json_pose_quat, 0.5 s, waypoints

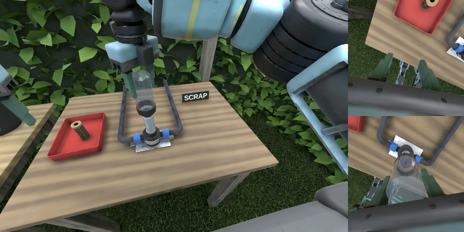R 531 3 257, 1 0 -100, 64 -77 1, 58. L 460 291 246, 0 0 -100, 26 -97 0, 52. Base. Camera 202 -17 451, 70 -15 -69, -21 -98 0
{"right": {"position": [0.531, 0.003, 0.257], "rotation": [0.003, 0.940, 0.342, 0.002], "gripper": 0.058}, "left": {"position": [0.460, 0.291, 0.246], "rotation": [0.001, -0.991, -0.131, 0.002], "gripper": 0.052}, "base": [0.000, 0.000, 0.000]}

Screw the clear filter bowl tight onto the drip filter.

{"right": {"position": [0.530, 0.003, 0.180], "rotation": [0.003, 0.909, 0.417, -0.001], "gripper": 0.048}, "left": {"position": [0.461, 0.290, 0.246]}}
